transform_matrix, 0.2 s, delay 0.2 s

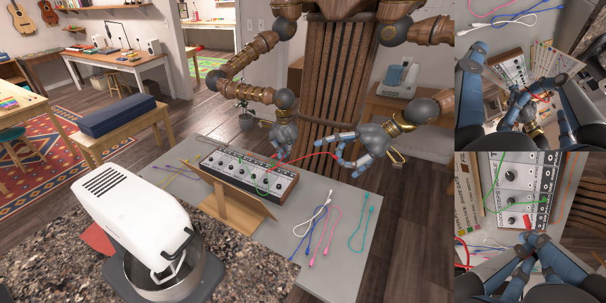R 525 -17 198, -3 3 -100, -76 65 4, 0, tips 0 9 175, -4 -16 173, 16 -6 171, 8 22 172. L 582 219 305, 30 -64 -71, 86 50 -10, 4, tips 0 10 164, 116 0 177, 0 -13 164, -115 0 177. Base. Camera 1343 325 879, -62 -51 -59, -58 81 -9
right matrix: -0.652 -0.758 -0.026 0.525 -0.759 0.651 0.033 -0.017 -0.008 0.042 -0.999 0.198; gripper: 0.000; thumb: 0.000 0.009 0.175; index: -0.004 -0.016 0.173; middle: 0.016 -0.006 0.171; ring: 0.008 0.022 0.172
left matrix: -0.419 0.858 0.298 0.582 0.577 0.505 -0.642 0.219 -0.701 -0.097 -0.707 0.305; gripper: 0.004; thumb: 0.000 0.010 0.164; index: 0.116 0.000 0.177; middle: 0.000 -0.013 0.164; ring: -0.115 0.000 0.177
base: 0.000 0.000 0.000

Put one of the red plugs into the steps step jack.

right matrix: -0.904 -0.428 -0.004 0.505 -0.428 0.903 0.027 0.074 -0.008 0.026 -1.000 0.168; thumb: 0.000 0.034 0.155; index: -0.040 0.000 0.140; middle: 0.000 -0.038 0.140; ring: 0.044 0.000 0.140
left matrix: -0.419 0.858 0.299 0.583 0.576 0.505 -0.643 0.243 -0.702 -0.097 -0.705 0.306; gripper: 0.000; thumb: 0.000 -0.014 0.139; middle: 0.000 0.023 0.125
